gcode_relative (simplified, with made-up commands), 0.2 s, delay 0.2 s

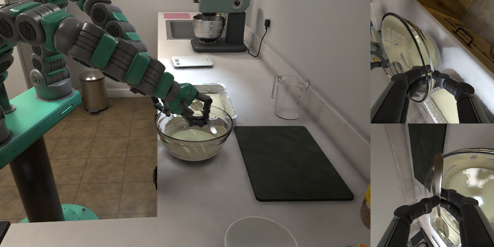R 867 -153 153, 60 49 -63, -58 -28 -77, 0, tips 0 6 136, 12 17 146, -12 18 147. L 714 -68 97, 60 -29 -74, -59 47 -66, 1, tips 0 8 144, 12 -10 147, -12 -9 147. Camera 996 -954 597, -21 84 -51, 97 25 2

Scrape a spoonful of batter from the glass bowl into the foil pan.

T1 G91 G1 X5.6 Y25.3 Z2.1 A-2.0 B0.1 C3.9 S0.0
T2 G91 G1 X0.0 Y0.0 Z0.0 A0.0 B0.0 C0.0 S0.0
